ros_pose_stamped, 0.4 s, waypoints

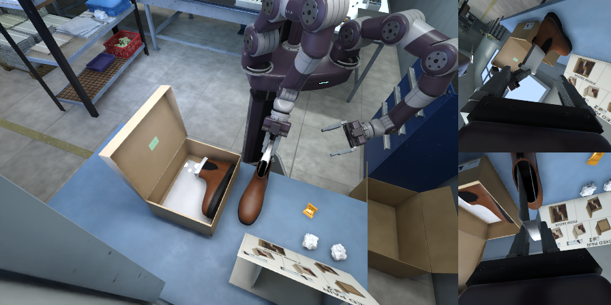R 358 -191 1051, 49 -29 -82, 54 84 2, 26. L 344 68 1042, -4 -93 -36, 91 12 -40, 94. Base. Camera 834 -450 1727, -58 13 -80, 17 99 4
right_pose: {position: {x: 0.3582, y: -0.1914, z: 1.0506}, orientation: {x: 0.269, y: 0.916, z: -0.075, w: 0.287}}
right_gripper: {position: 0.0264}
left_pose: {position: {x: 0.3437, y: 0.0680, z: 1.0417}, orientation: {x: 0.454, y: 0.689, z: -0.484, w: 0.291}}
left_gripper: {position: 0.0940}
base: {forward: 0.0000, left: 0.0000, turn_left: 0.000}

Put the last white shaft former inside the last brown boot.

right_pose: {position: {x: 0.3534, y: -0.1872, z: 0.9974}, orientation: {x: 0.269, y: 0.913, z: -0.076, w: 0.298}}
right_gripper: {position: 0.0245}
left_pose: {position: {x: 0.3439, y: 0.0681, z: 1.0415}, orientation: {x: 0.455, y: 0.689, z: -0.484, w: 0.291}}
base: {forward: 0.0001, left: 0.0000, turn_left: 0.000}
